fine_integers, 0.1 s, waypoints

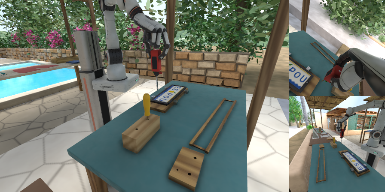R 459 -276 331, 3 5 -100, 98 -17 2, 36, tips 21 38 176, 33 95 178, 8 95 177, -14 61 79, -31 59 72. Base. Camera 637 -987 419, -30 87 -39, 95 32 -4
45937,-27559,33092,-23908,-20046,-802,3596,2126,3805,17597,3303,9528,17767,840,9535,17728,-1406,6116,7936,-3120,5944,7201,0,0,0

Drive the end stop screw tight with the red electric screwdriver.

45886,-19946,27439,-24326,-19674,-408,2128,2360,6626,16786,3140,8021,17365,794,8141,17225,-1425,6155,7909,-3044,5897,7280,-14,2,-1
